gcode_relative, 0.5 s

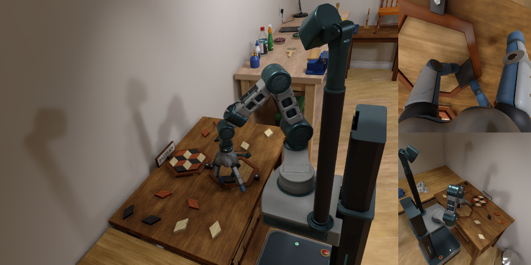R 366 25 42, 5 6 -100, 50 86 8, 39, tips 0 -28 158, 114 0 147, 0 30 158, -114 0 147. Base. Camera -120 911 968, 47 -70 -54, -87 -47 -16

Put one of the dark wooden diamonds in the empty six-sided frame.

G91 G1 X1.6 Y0.5 Z-7.5 A0.1 B0.7 C0.0 S23.8
